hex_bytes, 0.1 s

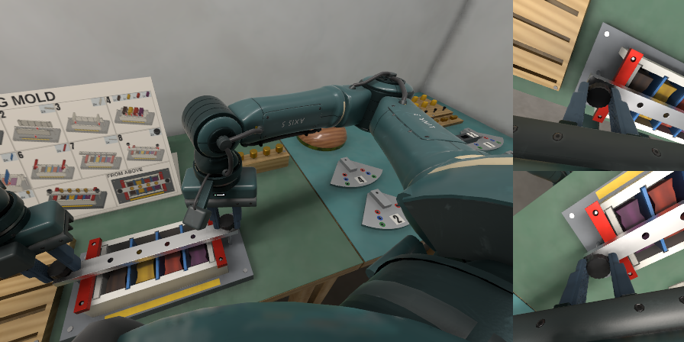R -56 361 238, 0 100 0, -100 0 -3, 27. L -317 362 150, 0 100 0, 87 0 49, 27. Base. Camera 469, 0 69 72, 100 0 0

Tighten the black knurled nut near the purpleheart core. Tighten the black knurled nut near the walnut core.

8048028038017FFA69FF08008008008017FCA5CFED800800800
